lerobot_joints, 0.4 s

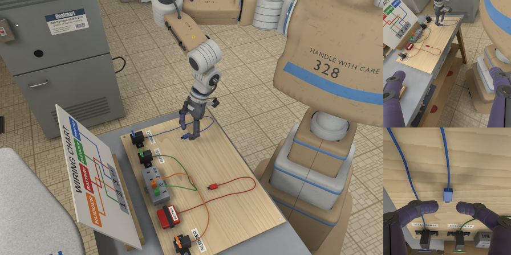R joints 103 65 -121 137 -77 -30 106, 306 -408 21, 26 -19 -95, 58 82 0, 24, tips 0 -20 130, 0 20 130. L joints 69 70 -28 138 -64 38 163, 273 169 291, 3 -81 -58, -95 15 -26, 126, tips 0 75 146, 0 -74 147. Torso joints 442. Base. Camera 885 -14 779, -58 -37 -72, -52 86 -2
{"right_j1.pos": 102.9, "right_j2.pos": 64.7, "right_j3.pos": -120.7, "right_j4.pos": 136.6, "right_j5.pos": -77.2, "right_j6.pos": -30.3, "right_j7.pos": 106.0, "right_grip.pos": 19, "right_thumb_x.pos": 0.0, "right_thumb_y.pos": -20.2, "right_thumb_z.pos": 130.0, "right_index_x.pos": 0.0, "right_index_y.pos": 20.3, "right_index_z.pos": 130.5, "left_j1.pos": 68.7, "left_j2.pos": 69.7, "left_j3.pos": -27.7, "left_j4.pos": 137.7, "left_j5.pos": -63.6, "left_j6.pos": 37.7, "left_j7.pos": 163.4, "left_grip.pos": 100, "left_thumb_x.pos": 0.0, "left_thumb_y.pos": 74.6, "left_thumb_z.pos": 146.0, "left_index_x.pos": 0.0, "left_index_y.pos": -74.1, "left_index_z.pos": 146.5, "t1.pos": 442.3, "forward.pos": 0.0, "left.pos": 0.0, "turn_left.pos": 0.0}

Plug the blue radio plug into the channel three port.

{"right_j1.pos": 98.4, "right_j2.pos": 63.4, "right_j3.pos": -121.4, "right_j4.pos": 133.7, "right_j5.pos": -73.9, "right_j6.pos": -33.9, "right_j7.pos": 104.6, "right_grip.pos": 19, "right_thumb_x.pos": 0.0, "right_thumb_y.pos": -20.2, "right_thumb_z.pos": 130.0, "right_index_x.pos": 0.0, "right_index_y.pos": 21.1, "right_index_z.pos": 130.5, "left_j1.pos": 68.7, "left_j2.pos": 69.7, "left_j3.pos": -27.7, "left_j4.pos": 137.7, "left_j5.pos": -63.6, "left_j6.pos": 37.7, "left_j7.pos": 163.4, "left_grip.pos": 100, "left_thumb_x.pos": 0.0, "left_thumb_y.pos": 74.6, "left_thumb_z.pos": 146.0, "left_index_x.pos": 0.0, "left_index_y.pos": -74.1, "left_index_z.pos": 146.5, "t1.pos": 442.3, "forward.pos": -0.1, "left.pos": -0.2, "turn_left.pos": 0.0}
